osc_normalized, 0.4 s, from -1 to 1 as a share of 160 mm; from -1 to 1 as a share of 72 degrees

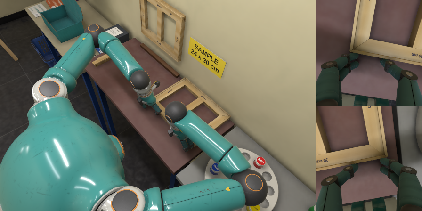R 415 -93 26, 19 -5 -98, -14 -99 2, 50, tips 0 -34 146, 12 33 147, -12 33 146. L 414 115 20, 22 2 -98, 15 -99 1, 50, tips 0 34 146, 12 -33 146, -12 -32 146. Base. Camera 65 -372 863, 37 46 -81, 79 -62 0

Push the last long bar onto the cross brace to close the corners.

[-0.037, -0.009, 0.169, 0.006, -0.008, 0.000, 0.20, 0.000, 0.000, 0.000, 0.000, 0.000, 0.000, 0.000, 0.000, 0.000, -0.043, 0.013, 0.168, 0.000, -0.004, 0.000, 0.20, 0.000, 0.000, 0.000, 0.000, 0.000, 0.000, 0.000, -0.005, 0.007, 0.002, 0.000, 0.000]
